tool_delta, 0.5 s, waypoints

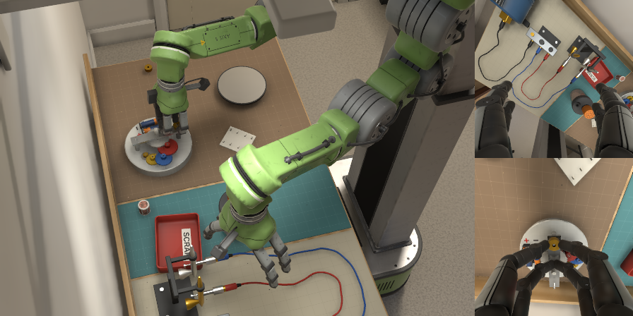R -146 1265 939, -8 100 -3, 37 0 -93, 12, tips 18 -13 146, 18 15 146, -18 5 146, -18 -4 146. L 28 1076 521, 0 100 0, -78 0 62, 126, tips 18 74 147, 18 -74 147, -18 -74 147, -18 74 147. Base. Camera 1347, 1 83 56, 100 -1 0

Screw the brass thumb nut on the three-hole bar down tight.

R505489499508500582488t500531481i500459471m500458466r500541466 L500500500 B500500500
